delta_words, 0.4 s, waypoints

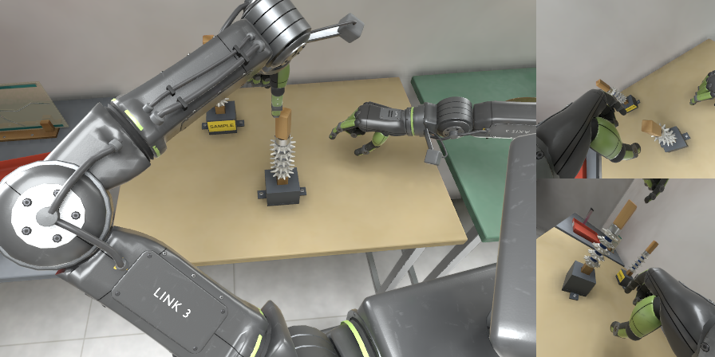R 165 653 552, -48 87 13, -83 -50 25, 37, tips 15 11 125, 15 83 125, 7 44 74, -9 40 66, -21 39 60. L -3 445 487, 1 100 0, 21 0 -98, 37, tips 15 -11 124, 15 -82 125, 6 -43 74, -10 -40 66, -22 -39 59. Base. Camera 767, -2 82 57, 100 2 0

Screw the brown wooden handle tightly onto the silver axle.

R left 1 open 1t500500500i500500500m500500500r500500499l500500500 L left 48 up 21 near 11 ccw 13 open 1t500500500i500500501m500500499r500500500l500500500 B500500500
